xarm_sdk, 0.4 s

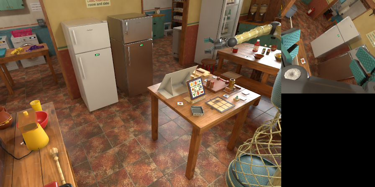R 809 44 504, 81 56 -20, 55 -59 58, 112. Base. Camera -76 1477 1001, 68 -51 -53, -62 -78 -5
arm.set_servo_cartesian([809.1, 44.1, 504.0, 108.9, -51.9, 109.4])
arm.set_gripper_position(849)
base.move(0.0, 0.0, 0.0)

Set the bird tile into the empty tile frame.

arm.set_servo_cartesian([833.4, -57.5, 408.2, 158.3, -57.9, 41.6])
base.move(0.2, 0.0, 0.0)
